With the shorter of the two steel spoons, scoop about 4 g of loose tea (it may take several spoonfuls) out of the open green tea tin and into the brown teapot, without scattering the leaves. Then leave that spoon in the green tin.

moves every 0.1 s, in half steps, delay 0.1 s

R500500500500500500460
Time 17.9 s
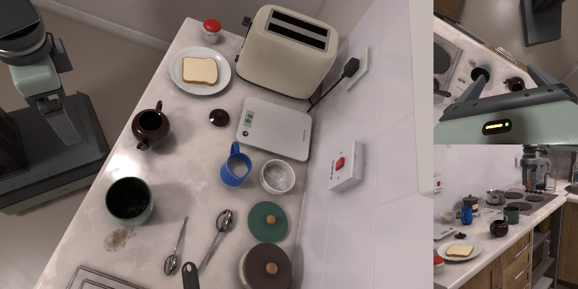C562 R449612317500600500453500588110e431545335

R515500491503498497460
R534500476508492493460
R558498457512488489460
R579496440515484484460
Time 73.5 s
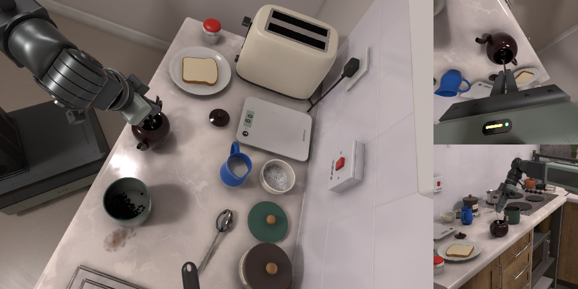C562 R484640342537583542429496571007e443584332

R485462493513500477500
R486462489515500481500
R486460486517500483500
R486456486519500482500
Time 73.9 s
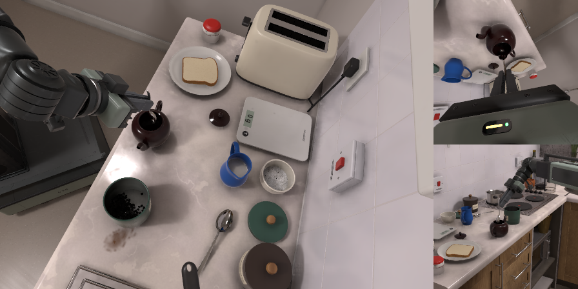C562 R481632340550571549430500571007e432584327

R484454482519500482500
R488468464512500489500
R493486445
R496498419
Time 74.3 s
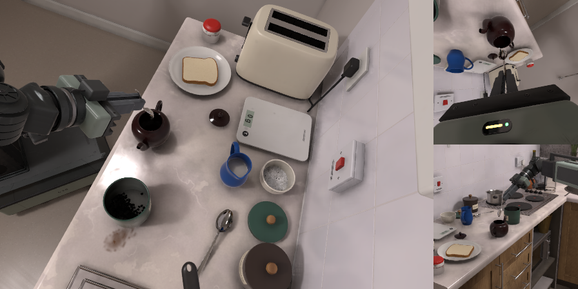C562 R478625336556561556430500571007e425584318

R493500397500500500500
R491502387
R492502388
R492502388
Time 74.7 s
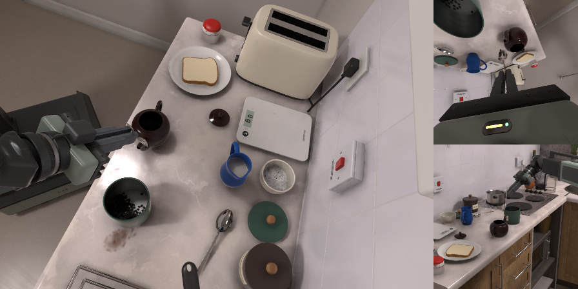C562 R477625313556560557429500571007e426584299

R493500391
R493500410
R494500434
R498500465
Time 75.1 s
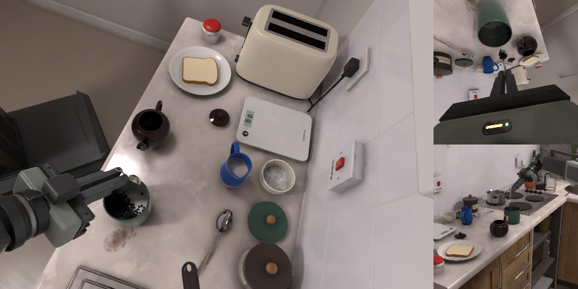C562 R476625292556560557429500571007e426584278

hold
R500500500
hold
hold
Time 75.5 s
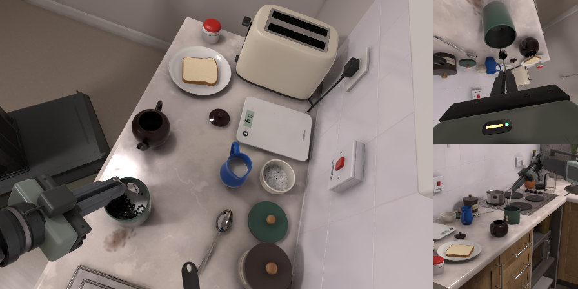C562 R475625289557560556430500571007e426584273

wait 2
R505532507487500513500
R511562512474500525500
R521580522464500535500
R527582527460500540500
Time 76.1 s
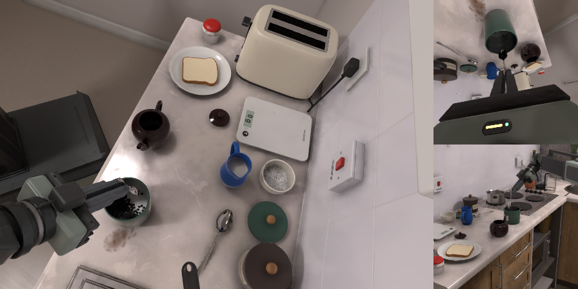C562 R476631290551569551430500571007e430584278

R528570525460500540500
R522556518465500536500
R512542507469500532500
R504530498472500529500
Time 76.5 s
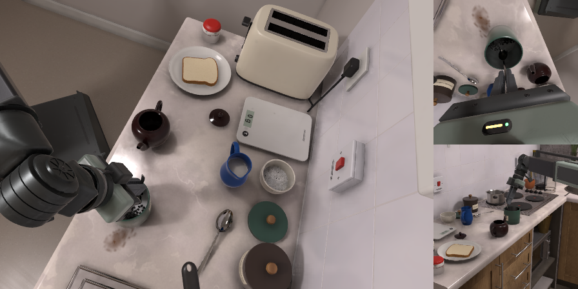C562 R482645295529591529429500571007e447584295

R495518491476500524500
R487512487479500519500
R486510486483500517500
R490506490483500517500
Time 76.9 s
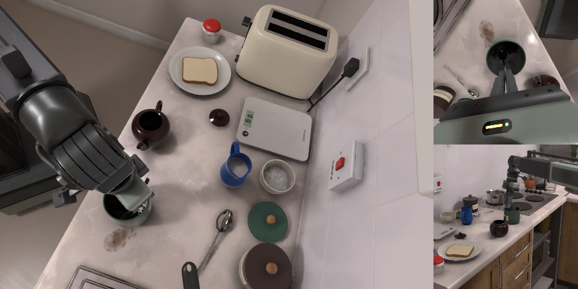C562 R481650294512599512429500571007e456584304

R495504496483500517500
R498502499483500517500
R503500503482500519500
R506496505481500521500
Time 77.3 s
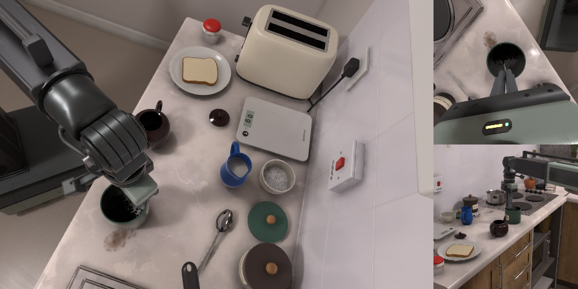C562 R480651292499600500429500571007e462584310

R510490510478500521500
R511486512477500522500
R513480513474500525500
R514472514475500528500
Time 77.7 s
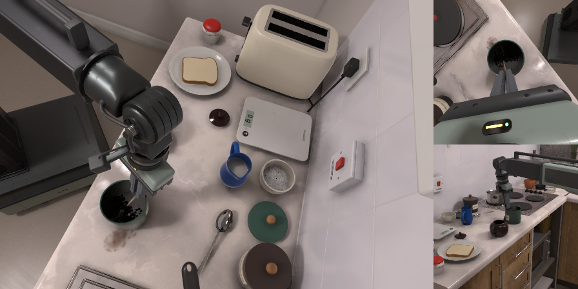C562 R481650294486598486430500571007e472584320

R514466514475500528500
R516462515473500527500
R519454518473500527500
R521454525474500525500
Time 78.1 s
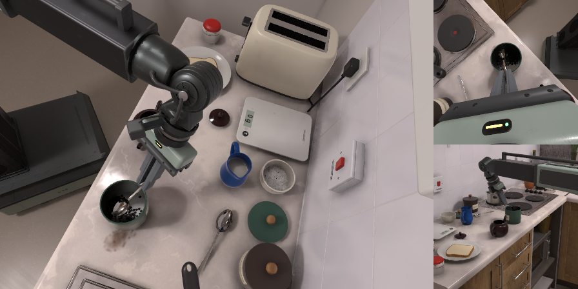C562 R484643297466588466430500571007e486584333

R518468535485500516500
R512486546495500506500
R512496564
R517500581
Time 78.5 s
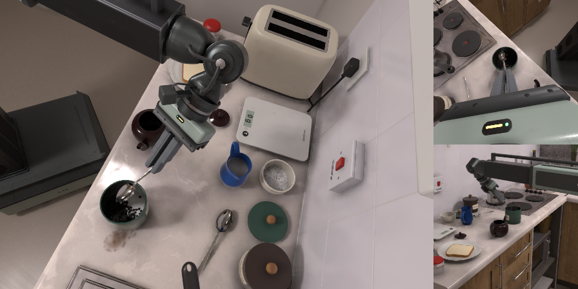C562 R488637304456578456429500571007e495584345

R518500589
R516500588
R516500588
R518500589
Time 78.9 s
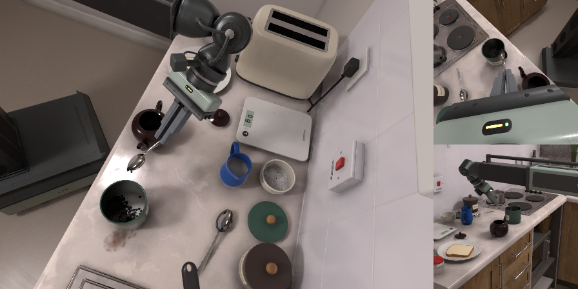C562 R492637322456578456429500571007e498584361

R518500589
R518500589
R516500588
R518500586
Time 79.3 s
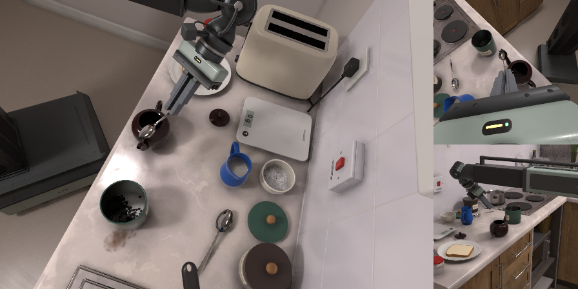C562 R495637339456578456429500571007e501584377

R515500574
R511500553
R504500527
R502500510
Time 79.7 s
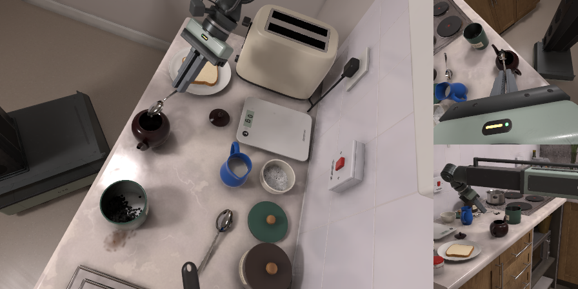C562 R498637355456578456429500571007e503584391

hold
hold
hold
R490522490513500487500
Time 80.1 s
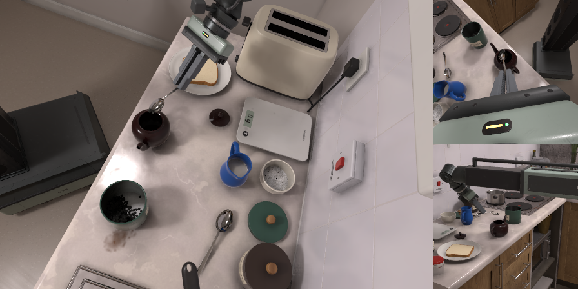C562 R498637358456578456430500571007e504584392

R482544481524500476500
R473550470534502474500
R472546467540502479500
R475534464544502484500
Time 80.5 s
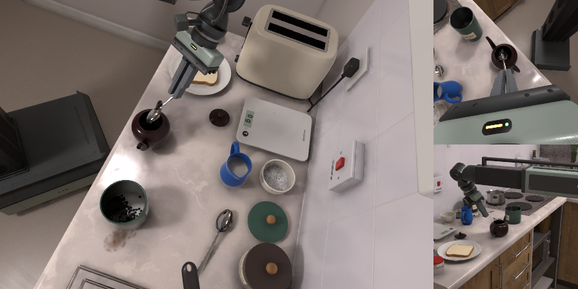C562 R495644354466589469430498571007e494584381

R476522463544504487500
R481514466540506486500
R484508472537506483500
R486504479532506480500
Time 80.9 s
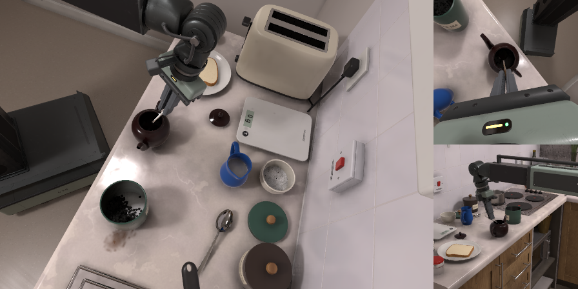C562 R490649346476597500431483570007e484584357

R490500484527508476500
R492496491525508472500
R495490493526508467500
R493484497525508463500
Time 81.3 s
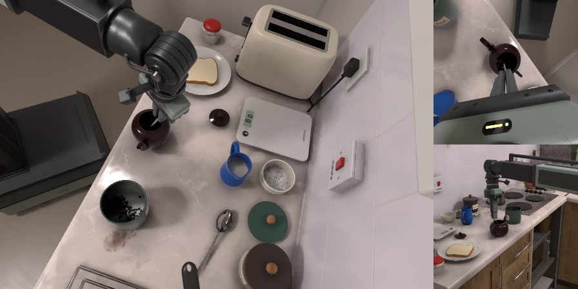C562 R488649343493597522431480570007e471584342

R491476498520508462500
R487470500517506460500
R486466499516504459500
R483462496513504462500
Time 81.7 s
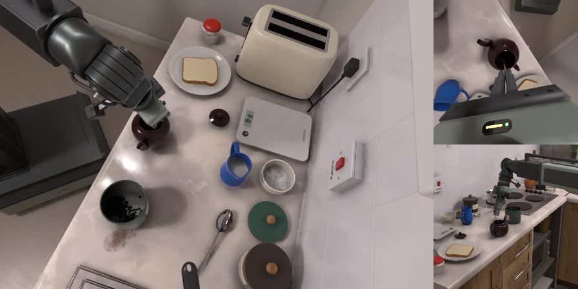C562 R486645342521591536430488571007e453584334

R483462496512502466500
R484462495513500472500
R485464490513500477500
R486462489515500481500
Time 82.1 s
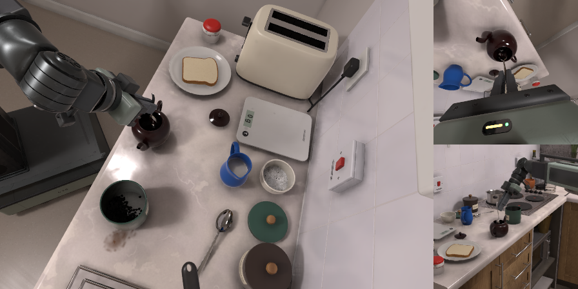C562 R483637342544579544430499571007e436584330

R486460486517500483500
R486456486519500482500
R484454482519500482500
R488468464512500489500
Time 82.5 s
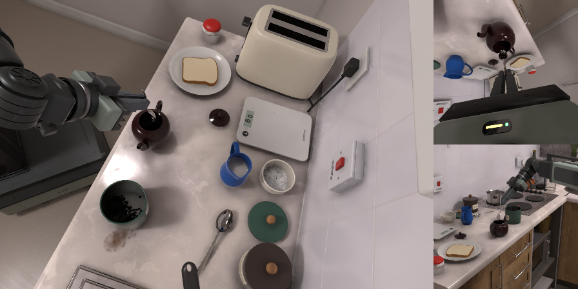C562 R480629339553566552430500571007e428584323

R491486444
R491496418
R486500399500500500500
R487502389
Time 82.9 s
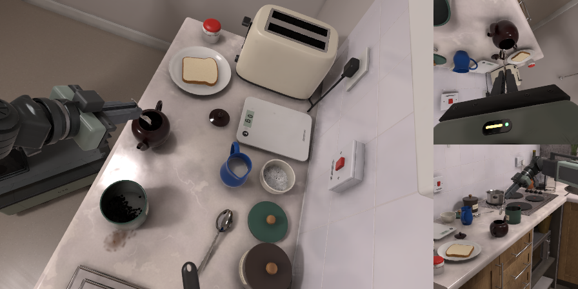C562 R477625327557561556430500571007e425584310

R487502389
R487502389
R487502392
R489502412
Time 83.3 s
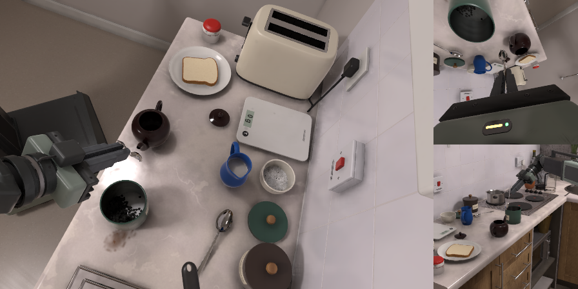C562 R474625303556561556430500571007e424584288

R493500432
R495500465
R497502487
R500502500
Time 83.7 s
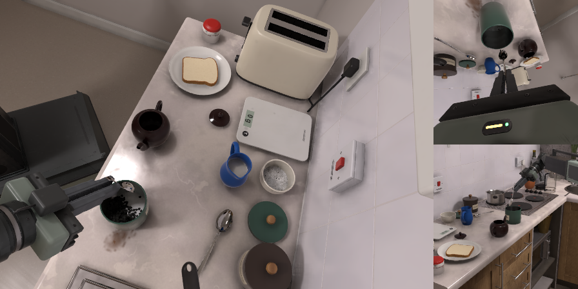C562 R473625289557561556430500571007e423584274

hold
hold
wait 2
R500506500e500508500
R500514500e498516499
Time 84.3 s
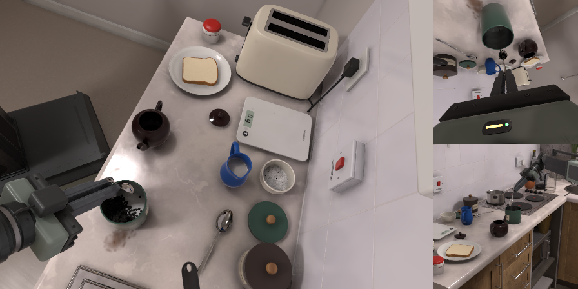C562 R473625289557561556430500571007e423584274

R500516500e500518500
hold
hold
hold
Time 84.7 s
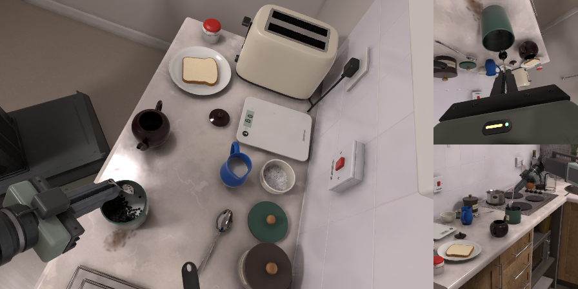C562 R472627289557561556430500571007e423587274

hold
R500500500500506500500
R498498499498512499500
R496498499500520497500
R494496498500526497500
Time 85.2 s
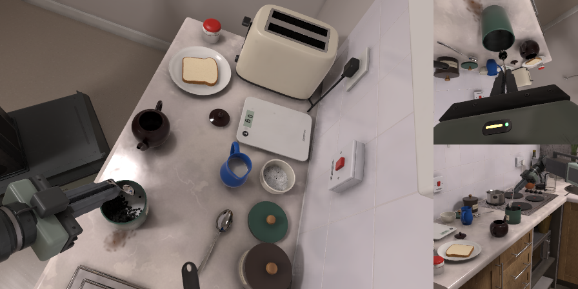C562 R472627288559561553433500574007e422587275

R493496497498528496500
R494504495496526499500
R508534506487516513500
R523564519475508528500
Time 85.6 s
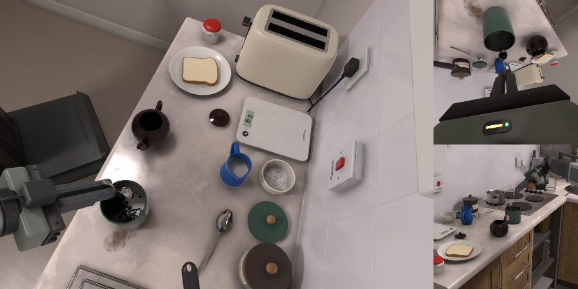C562 R471627288569560540448503585007e414587283

R533580526465504536500
R531578528459506539500
R524564527457506537500
R517550524460508534500
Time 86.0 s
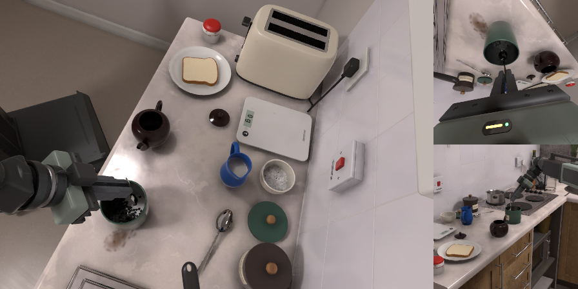C562 R477641293554582521451511586007e427587300

R510534516463508529500
R504522511467508525500
R496516505473508524500
R494512498477508525500
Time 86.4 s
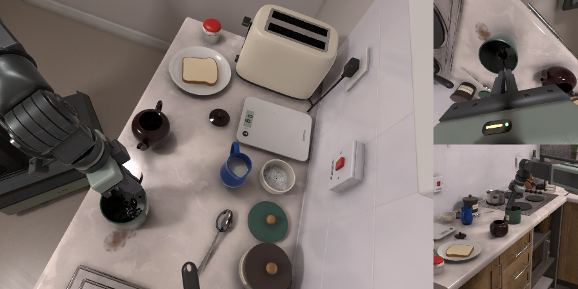C562 R479649296535593494452524584007e439587319

R493510489486508527500
R494510485493508528500
R499508486497506529500
R505508491500504528500
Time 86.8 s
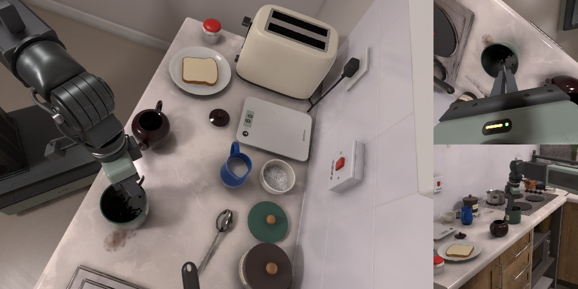C562 R478651295519596482452525584007e449587324

R507506495504504527500
R507502495507504526500
R508496496504502527500
R510492500499502527500
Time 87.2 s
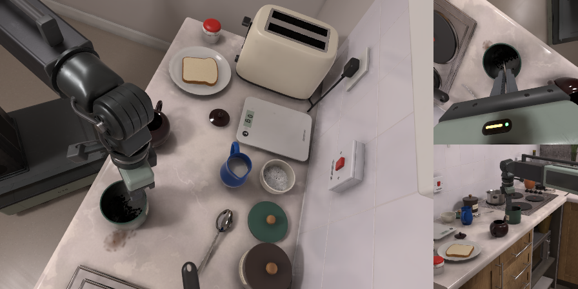C562 R479653293496599483451513586007e463587321

R512486504492504529500
R517478508486502530500
R521470509484502533500
R524460512483502537500
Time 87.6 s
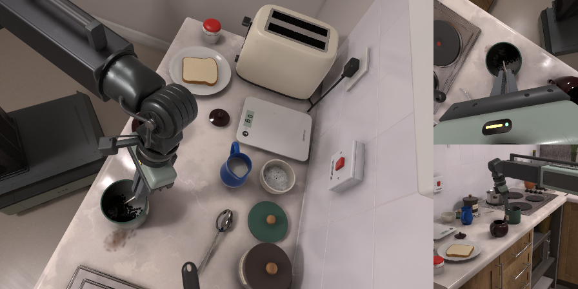C562 R482650294476595479450507587007e478587323

R528450513482502542500
R529442515482502542500
R521458528487498528500
R513480541494494513500
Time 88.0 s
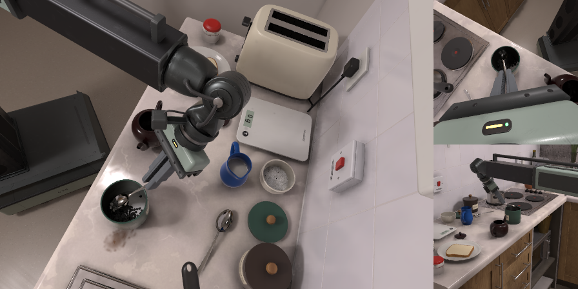C562 R487641296450580468450504587007e499587331

R508492560499490504500
R511496576500486503500
R513498583500486503500
R510498583500486503500
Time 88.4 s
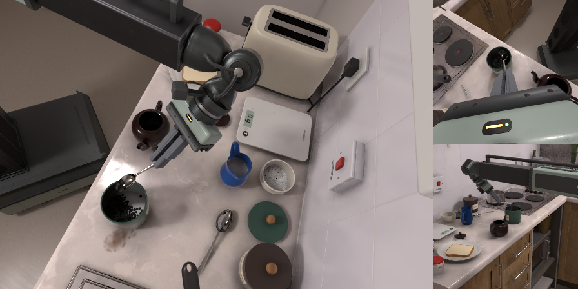C562 R489638306447576463445503584007e503587345

R512498584502486501500
R512500584502484501500
R511500581502484501500
R510500583502486501500
